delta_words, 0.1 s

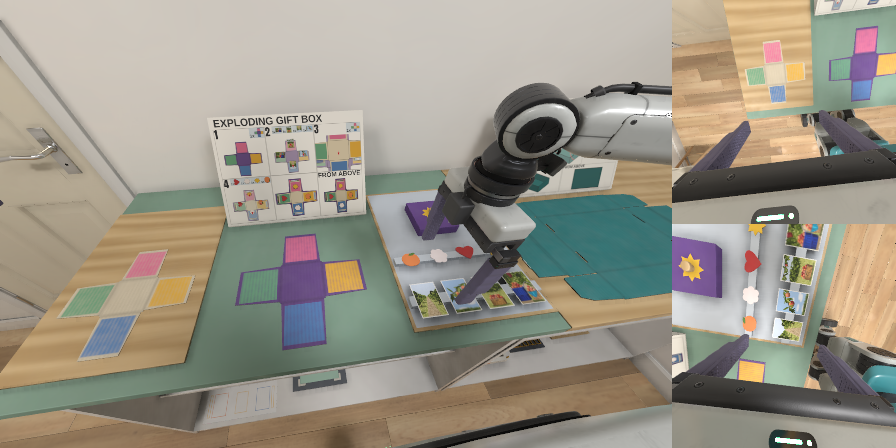R 202 356 254, -1 100 2, 15 2 -99, 128. L -431 152 171, 0 100 0, 98 0 18, 128. Base. Head -10 45. Camera 503, 0 71 71, 100 0 0

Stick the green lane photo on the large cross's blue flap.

R right 3 down 1 near 4 tipnear 1 cw 1 L right 0 B500500500
